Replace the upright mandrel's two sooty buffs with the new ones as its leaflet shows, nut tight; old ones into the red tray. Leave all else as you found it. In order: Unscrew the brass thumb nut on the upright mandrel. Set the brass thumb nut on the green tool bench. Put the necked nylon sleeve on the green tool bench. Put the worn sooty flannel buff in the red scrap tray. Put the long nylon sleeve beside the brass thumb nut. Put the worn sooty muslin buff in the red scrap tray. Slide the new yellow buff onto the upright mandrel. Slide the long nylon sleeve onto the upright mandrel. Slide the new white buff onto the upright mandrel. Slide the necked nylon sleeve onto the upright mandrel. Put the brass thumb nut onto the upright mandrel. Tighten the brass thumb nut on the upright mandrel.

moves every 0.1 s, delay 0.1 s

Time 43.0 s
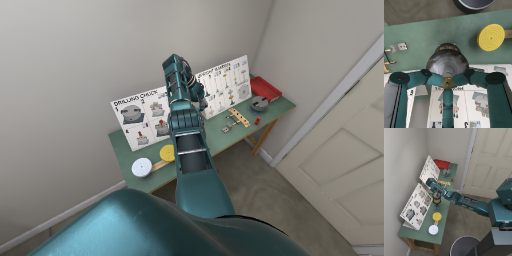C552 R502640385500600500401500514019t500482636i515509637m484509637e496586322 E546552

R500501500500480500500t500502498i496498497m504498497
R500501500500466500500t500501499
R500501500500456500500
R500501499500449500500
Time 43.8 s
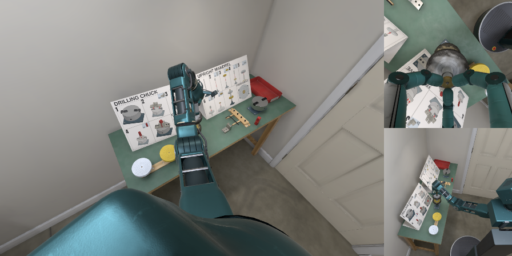C552 R502639385500600499449499414018t500482635i514508636m485509636e500611312 E546552

R500501500501464500500t500501500i499499500m501499500
R500501500501488501500t500499500i501500500m499500500
R500501500500517501500i501501500m499501500
R500502500500539500500t500497500i502501500m498501500
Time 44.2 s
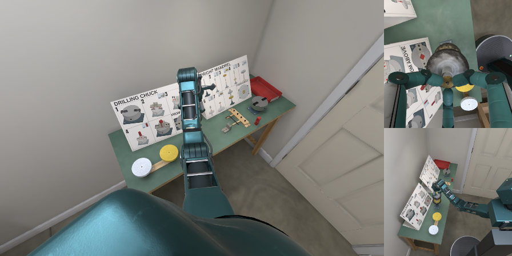C552 R502639385499600500468500405019t500481635i515509636m485509635e502613310 E546552

R499501500500551500500t500497500i503502500m497502500
R500500500500554499500t500496500i503502500m497502500
R500499501500554499500t500498500i503502500
R500499501500553499500t500503501i499499501m501499501
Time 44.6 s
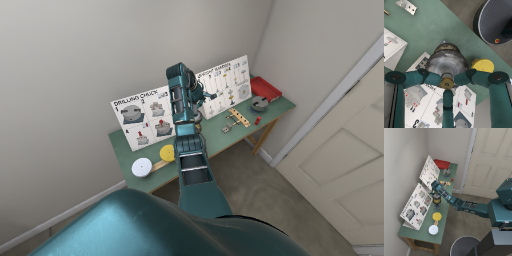C552 R502640385500600500412499453027t500477635i518510636m481511636e497604315 E546552

R500499501500549500500t500506501i496498501m503498501
R500499501500544500500
R501499500500531500500t500499500i496497500m504498500
R500499499500514499500t500504497i493496495m507496496
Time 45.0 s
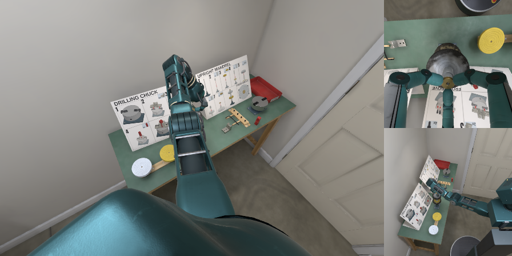C552 R502640385500600500401500512020t500482637i516509637m484509637e495587322 E546552

Rt500508494i488493490m511494491
R500501500500500500500t500505497i493496494m507496494
Rt500504498i494497496m506496496
Ri493496495m507496495
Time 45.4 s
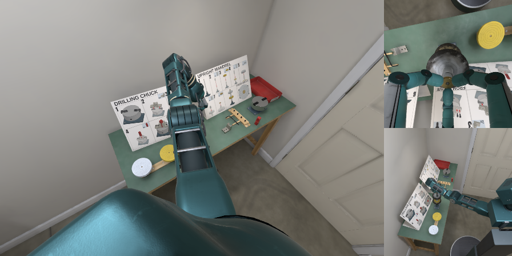C552 R502639385500600500401500515018t500482635i514508636m485509636e495585322 E546552

Rt500505498m508496495
R500501500500490500500t500506497i492495494m508495494
R500501500500474500500i491495494m509495494
R500501500500461500500i491495493m510494493
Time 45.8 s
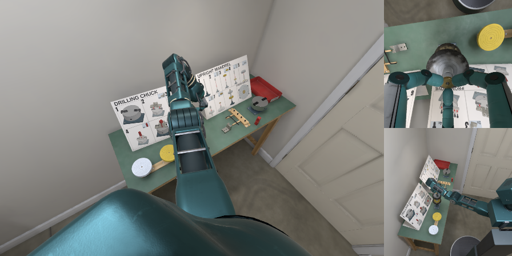C552 R502639385500600500400500499018t500483635i514508636m485509636e495592320 E546552

R500501500500453500500t500507496i490494493
R500501500500448500500i489494492m511494492
R500501500500445500500t500508495m512493491
R500501500500445500500t500509495i488493491
